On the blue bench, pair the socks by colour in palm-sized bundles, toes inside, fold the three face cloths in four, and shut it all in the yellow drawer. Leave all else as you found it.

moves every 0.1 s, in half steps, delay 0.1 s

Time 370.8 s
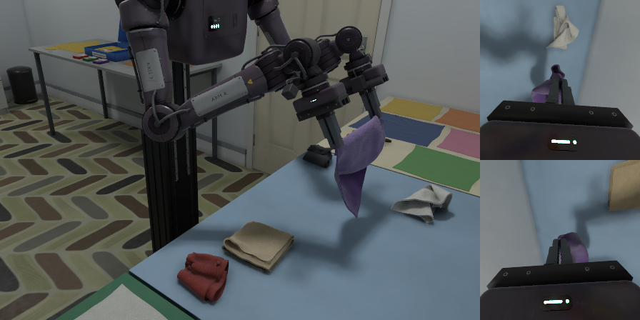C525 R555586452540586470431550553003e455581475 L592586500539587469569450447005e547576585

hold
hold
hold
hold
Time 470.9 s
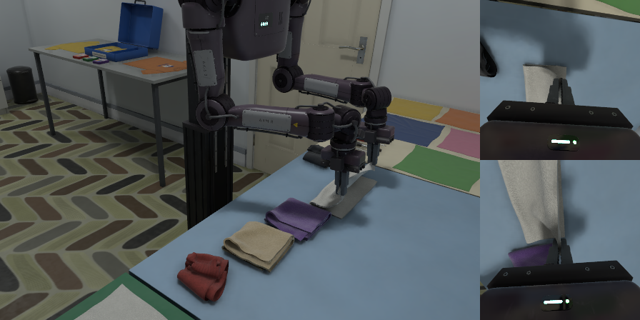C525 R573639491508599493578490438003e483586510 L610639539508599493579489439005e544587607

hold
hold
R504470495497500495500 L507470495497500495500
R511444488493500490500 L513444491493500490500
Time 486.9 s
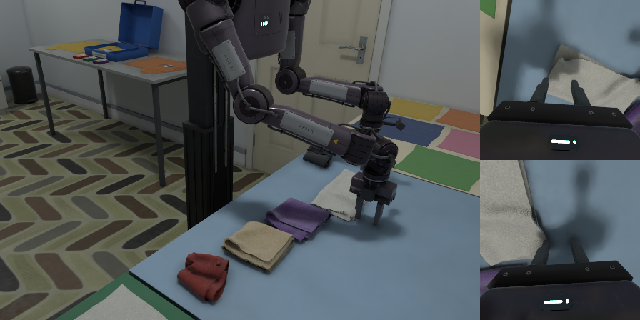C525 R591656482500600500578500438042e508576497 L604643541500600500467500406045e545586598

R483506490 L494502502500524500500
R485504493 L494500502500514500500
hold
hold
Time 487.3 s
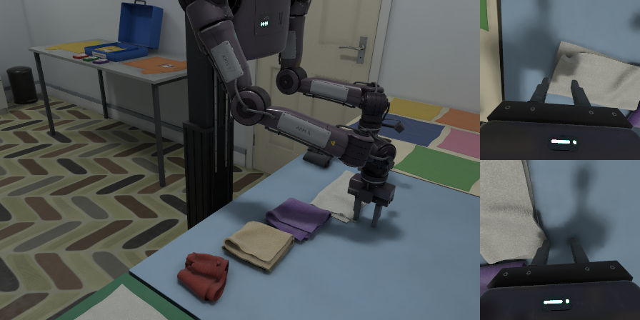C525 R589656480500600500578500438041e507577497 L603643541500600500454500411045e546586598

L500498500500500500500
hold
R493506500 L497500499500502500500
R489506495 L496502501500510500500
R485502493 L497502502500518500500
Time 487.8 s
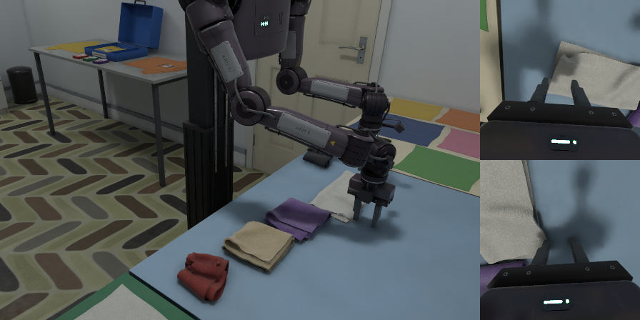C525 R589656480500600500578500438042e506577497 L603643541500600500453500412045e546586598

R487486495 L498502501500522500500e505500507
R491468497499502498500 L497502499500520500500
R485460493498512497500 L496502501500512500500
R477460487497522495500
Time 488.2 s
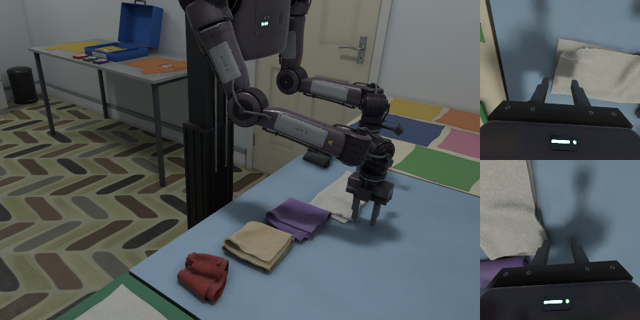C525 R587653479500600500578500437042e504578497 L603644541499600500441500420045e546586599

R471462483498526494500
R471462483498526494500
R473464482497526495500
R473464482497528495503
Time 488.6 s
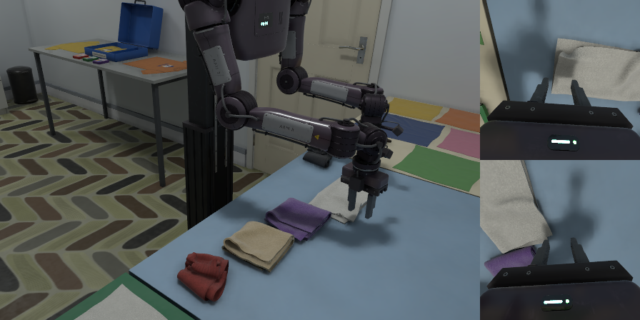C525 R582644475504600498565495424042e496582502 L603644541500600500439500421045e547586599

R473462482497528495500
R472464483495526493500
R473474482498526494500
R476484483501528494503 L497500502
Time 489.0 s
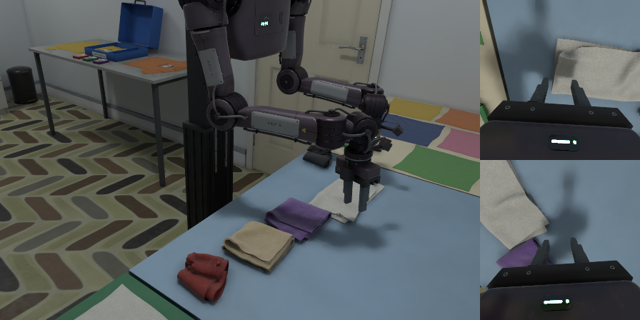C525 R576636471508599494547490412042e490584506 L603645541500600500439500421045e547586599

R477488484502528492500
R476490483500528493500
R476488483501528494500
R475488481501528494500
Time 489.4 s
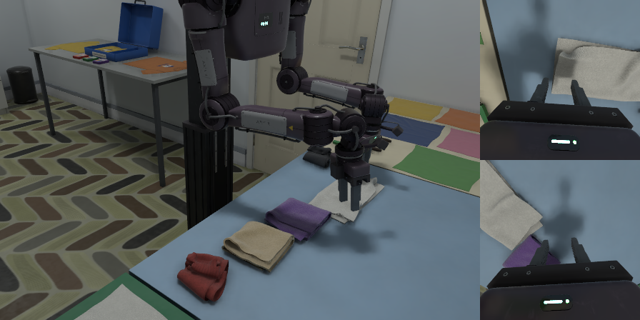C525 R571633467512599492526489404045e485586509 L603645541500600500439500421045e547586600

R476488483500528493500
R476488483500528493500
R476488483502528492500
R476488483502528492500
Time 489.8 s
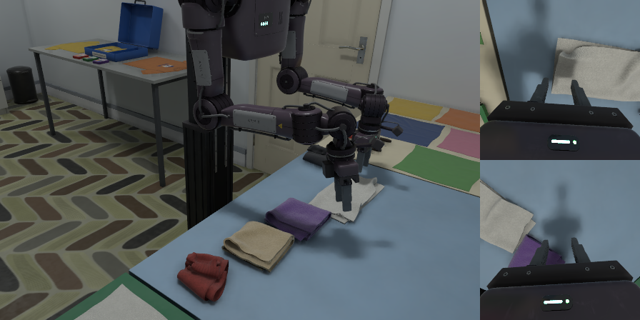C525 R566631462515598490504489401045e481586512 L603645541500600500439500421045e547586600

R477488484501528494500
R476488483501528494500
R476488483500528493500 L501500502
R478488486500528493500
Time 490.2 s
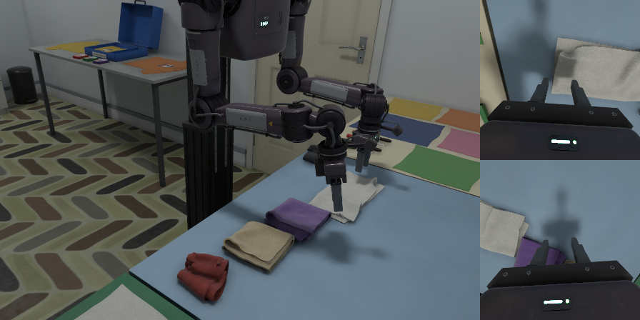C525 R561628458518598488482491402045e478587514 L603645541500600500439500421045e547586600

R484492491
R495496496500504500500
R500498500
hold
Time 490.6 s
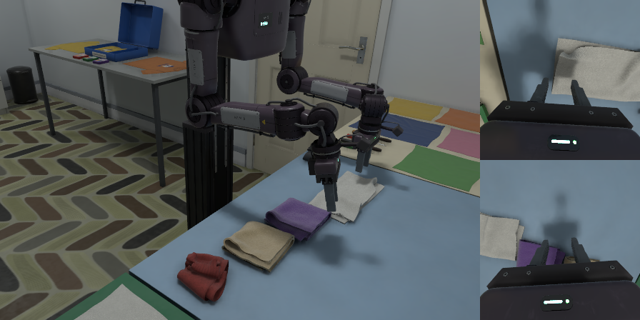C525 R558627456519597485469492405045e476587515 L603645541500600500439500421045e547586600

hold
hold
R498498504
hold
R499498503
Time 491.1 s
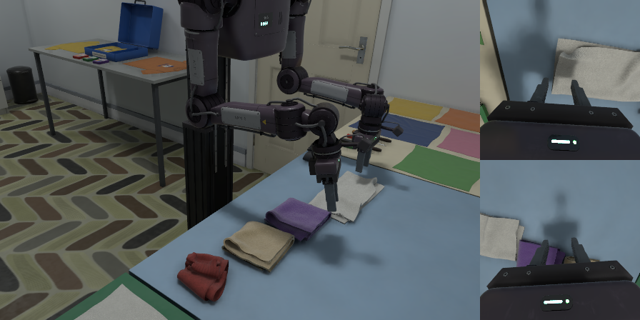C525 R558627456519597485469492405045e476587515 L603645541500600500439500421045e547586600

hold
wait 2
R510504510499488503500 L497500499499502498500
R521510520499476506500 L498502497
R525512522500472507500 L499504498500502500500
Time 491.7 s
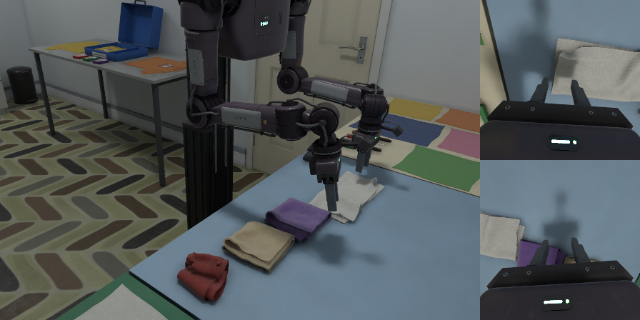C525 R559627457519597486473491404045e476587515 L603645541500600500439500421045e547586600

R525512522500472507500 L499504498
R525510522499472506500 L498502497500502500500
R522510521500470507497 L498502497
R524508520500470507497 L499502498500502500500
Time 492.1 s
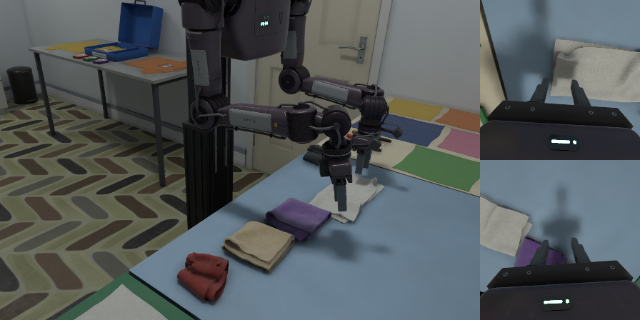C525 R565630462516598489494490401045e480586512 L603646540500600500438500422045e549586601

R525510522500472507500 L499504498500502500500
R525510522499472506497 L498504497500502500500
R523510523499472506500 L498502497500502500500
R523510523500472507500 L499502498
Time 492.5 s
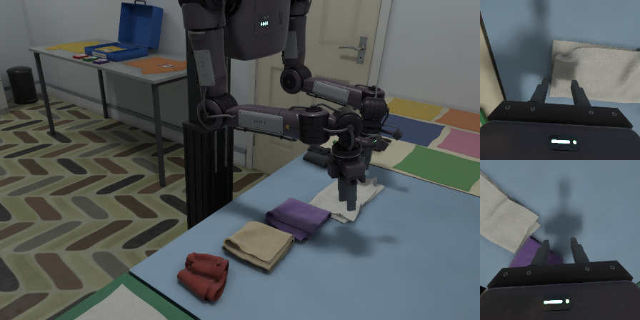C525 R571633466513599492518490402042e485586510 L603647539500600500436500423045e550586602

R525510522500472507500 L499502498500502500500
R525512522500472507500 L499502498
R524512520500472507500 L498502497500502500500
R521516520501472504500 L498504497
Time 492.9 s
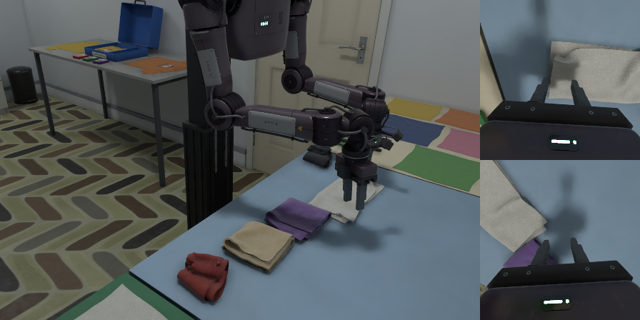C525 R576636471508600494539492408042e490584507 L603648538500600500436500424045e551586602

R520522518501472504500 L499506496
R520524518502474506500 L498508497
R520524515503474505500 L498508497
R521524517502474503500 L498506497
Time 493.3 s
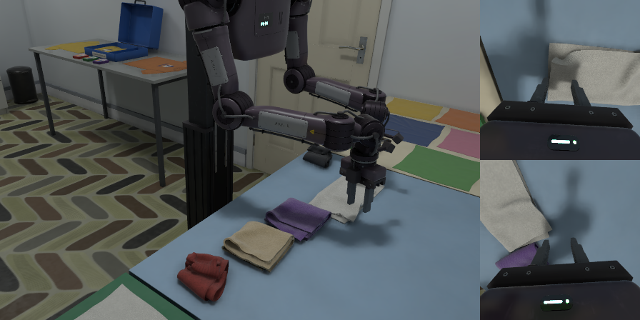C525 R581640475504600496558495419042e496582504 L603649537500600500435500424045e553586602

R520524518502474503500 L499506496
R520524518503474505500 L498506494
R520524518503474505500 L498508497
R513530513501484502500 L497512499
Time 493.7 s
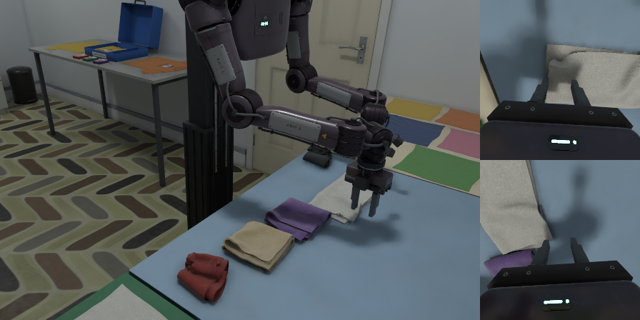C525 R586646479501600499574499432042e502580500 L603651536500600500435500424045e555586603

R507538507 L497518499
R501538502 L497518499
R499530498 L499514503
R496516498 L498508501499500498497
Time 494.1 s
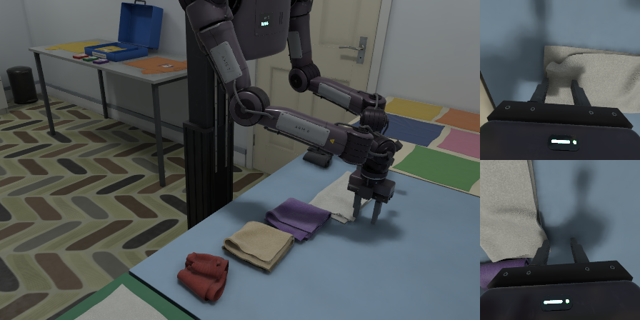C525 R589654480500600500578500438042e506577497 L603655536500600500435500424045e558585605

R495504496 L498506501500500500496
R492506491 L499506503500500500509
R487504487
R485504486
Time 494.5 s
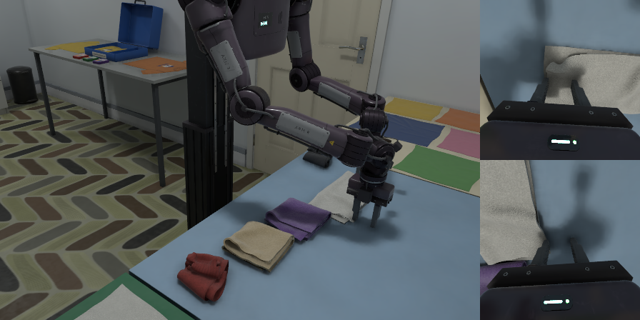C525 R589656480500600500578500438042e506577496 L603655536500600499435500424045e559585606

R487504487 L497506502
R488504489
R487504492
R488504493
